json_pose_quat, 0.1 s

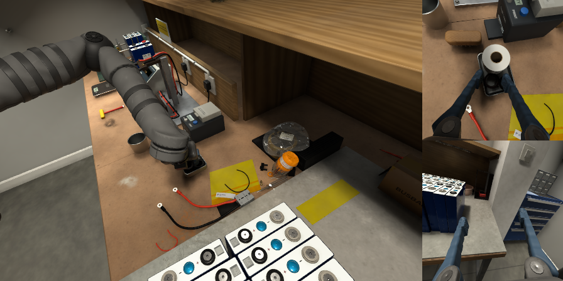R 306 -609 1008, 99 -5 -14, 1 -92 39, 124. L 468 335 835, 10 53 -84, 98 -18 0, 47. Camera 471 -176 1359, 14 73 -67, 95 -30 -13
{"right": {"position": [0.306, -0.609, 1.008], "rotation": [0.148, 0.743, 0.135, 0.639], "gripper": 0.124}, "left": {"position": [0.468, 0.335, 0.835], "rotation": [0.180, -0.737, -0.614, -0.217], "gripper": 0.047}}

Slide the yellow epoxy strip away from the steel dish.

{"left": {"position": [0.469, 0.333, 0.852]}}
